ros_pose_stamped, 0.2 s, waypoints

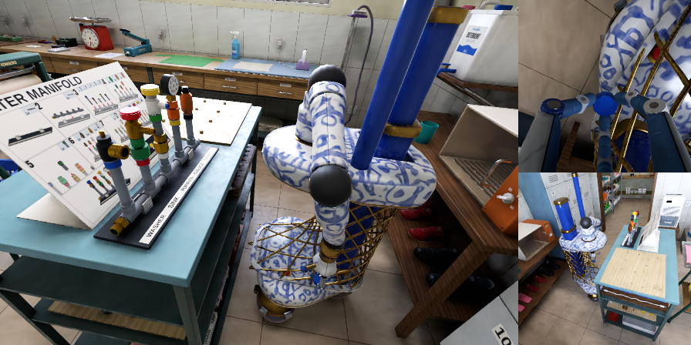R -49 195 364, 0 -1 -100, -1 -100 1, 32, tips 0 -23 146, 22 12 146, -21 12 146. Base. Camera 150 754 1235, 10 -81 -58, -98 -16 6
pose: {position: {x: -0.0493, y: 0.1948, z: 0.3636}, orientation: {x: 1.000, y: -0.004, z: 0.001, w: 0.003}}
gripper: {position: 0.0319}
thumb: {thumb_x: 0.0000, thumb_y: -0.0231, thumb_z: 0.1458}
index: {index_x: 0.0215, index_y: 0.0123, index_z: 0.1457}
middle: {middle_x: -0.0206, middle_y: 0.0121, middle_z: 0.1456}
base: {forward: 0.0000, left: 0.0000, turn_left: 0.000}

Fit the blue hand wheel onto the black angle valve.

pose: {position: {x: -0.0494, y: 0.1948, z: 0.3844}, orientation: {x: 1.000, y: -0.004, z: 0.001, w: 0.003}}
gripper: {position: 0.0171}
thumb: {thumb_x: 0.0000, thumb_y: -0.0093, thumb_z: 0.1397}
index: {index_x: 0.0043, index_y: 0.0027, index_z: 0.1374}
middle: {middle_x: -0.0026, middle_y: 0.0020, middle_z: 0.1366}
base: {forward: 0.0001, left: 0.0000, turn_left: 0.000}
